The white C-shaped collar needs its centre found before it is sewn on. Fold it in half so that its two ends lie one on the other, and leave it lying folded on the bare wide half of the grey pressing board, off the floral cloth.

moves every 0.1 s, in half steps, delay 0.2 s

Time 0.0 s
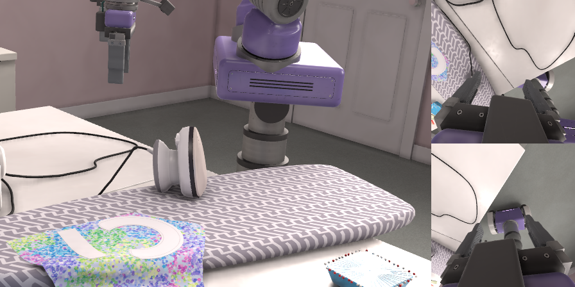C518 R435569670500600500497500600094e486466703 L457572570500600500497500600094e510465592

hold
L507496481499494502500
L520492451497486505500
L531488425498480508500
L537486411497474510500
L541488401496472511500
L542490399496472511500
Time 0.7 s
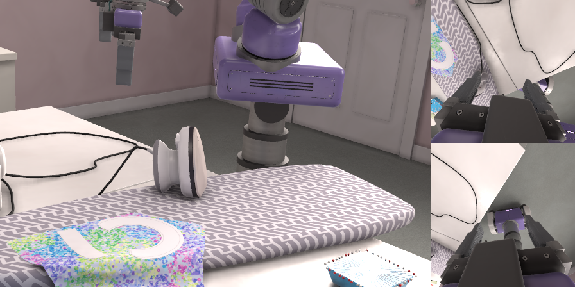C518 R435569670500600500497500600094e485466703 L462570558496600498485501599094e513465591

L542492399497470510500
L540496398497470510500
L542502399496472511500
L542508399494472510500
L541516401494472510500
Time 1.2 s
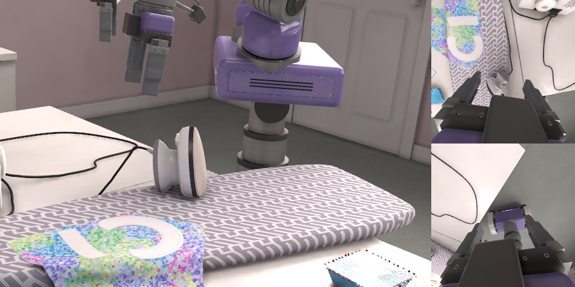C518 R435569670500600500497500600094e485466703 L473568531487599492459502591094e517467586

L540528403496472511500
L537544408497474510500
L533558417496480507500
L528572435497488505500
L522584452
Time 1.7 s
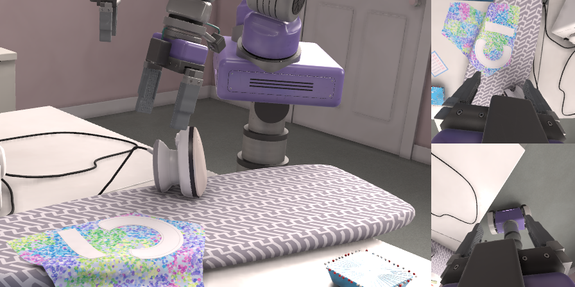C518 R435569670500600500497500600094e486466703 L484576505481597485437500578094e518477574

L513580471
L505568484
L501548494
L500532500
L500516500
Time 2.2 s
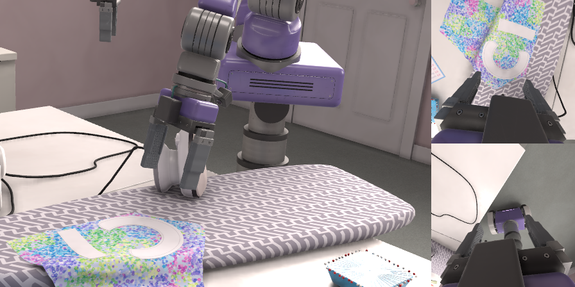C518 R435569670500600500497500600094e486466703 L488595495480597484435499576094e518493563

hold
L499502502
hold
hold
L500502500500500500460
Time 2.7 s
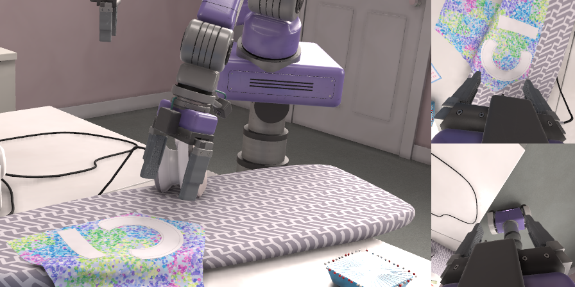C518 R435569670500600500497500600094e486466703 L488599495480597483435500576094e517496562

L501514498500500500460
L501528498500500500460
L499538497
L499542497500502500500
L499542497500502500460
L499538497500502500466
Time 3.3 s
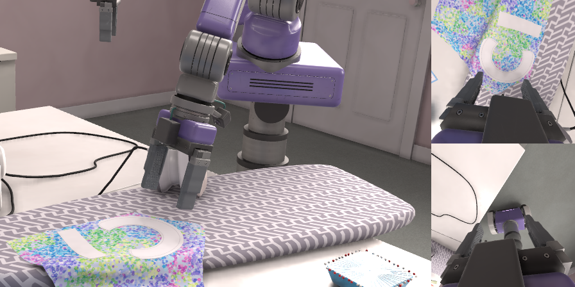C518 R435569670500600500497500600094e486466703 L488604495480597483435500576078e517500560

L499534497
L499528497498502499500
L501522498
L500516500
L500512500
